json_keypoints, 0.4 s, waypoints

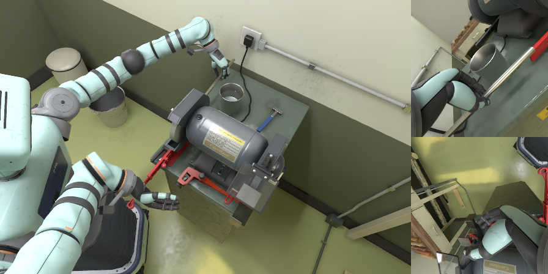R 469 -71 224, 99 -15 -4, -4 1 -100, 52, tips 12 7 104, 18 72 105, 3 72 105. L 630 497 84, 5 -5 -100, -79 61 -7, 5, tips 14 -30 104, 18 -48 106, 4 -48 105. Camera 520 -259 842, 4 52 -85, 100 -3 3
{"right": {"points": [350.1, -53.1, 228.5, 469.8, -71.7, 260.2, 467.3, -71.0, 188.1], "thumb": [12.3, 7.1, 104.0], "index": [17.5, 72.1, 105.2], "middle": [3.1, 71.5, 104.8]}, "left": {"points": [623.4, 503.6, 203.2, 619.8, 505.2, 82.6, 639.7, 489.8, 84.4], "thumb": [14.0, -30.1, 104.3], "index": [17.9, -47.9, 106.2], "middle": [4.1, -47.9, 104.8]}}

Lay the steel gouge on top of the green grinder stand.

{"right": {"points": [349.9, -53.1, 228.5, 469.7, -71.8, 260.4, 467.2, -71.0, 188.0], "thumb": [12.4, 6.9, 104.0], "index": [17.5, 72.4, 105.2], "middle": [3.1, 71.7, 104.8]}, "left": {"points": [634.7, 505.8, 167.9, 633.7, 507.0, 47.5, 649.4, 494.7, 48.9], "thumb": [15.8, -53.4, 93.9], "index": [16.2, -28.0, 97.1], "middle": [4.2, -40.9, 101.0]}}
